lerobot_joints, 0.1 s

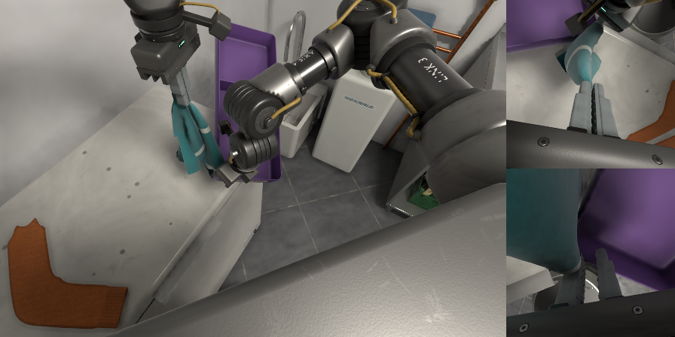R joints 89 17 -111 122 -65 -34 163, 456 -85 931, 34 18 -92, 46 -89 0, 14. L joints 125 -5 -110 86 -69 36 53, 495 -26 1181, 0 0 -100, -78 62 0, 2. Torso joints 810. Base. Camera 114 -24 1492, 51 -18 -84, -34 -94 0
{"right_j1.pos": 88.6, "right_j2.pos": 17.5, "right_j3.pos": -111.3, "right_j4.pos": 122.1, "right_j5.pos": -65.2, "right_j6.pos": -34.1, "right_j7.pos": 162.6, "right_grip.pos": 13, "left_j1.pos": 124.6, "left_j2.pos": -5.3, "left_j3.pos": -109.6, "left_j4.pos": 86.0, "left_j5.pos": -69.2, "left_j6.pos": 35.8, "left_j7.pos": 53.3, "left_grip.pos": 2, "t1.pos": 810.0, "forward.pos": 0.0, "left.pos": 0.0, "turn_left.pos": 0.0}

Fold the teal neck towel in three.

{"right_j1.pos": 87.9, "right_j2.pos": 16.8, "right_j3.pos": -111.7, "right_j4.pos": 120.5, "right_j5.pos": -65.1, "right_j6.pos": -33.8, "right_j7.pos": 161.7, "right_grip.pos": 13, "left_j1.pos": 125.5, "left_j2.pos": -5.5, "left_j3.pos": -109.8, "left_j4.pos": 84.7, "left_j5.pos": -69.8, "left_j6.pos": 37.4, "left_j7.pos": 52.1, "left_grip.pos": 0, "t1.pos": 809.6, "forward.pos": 0.0, "left.pos": 0.0, "turn_left.pos": 0.0}
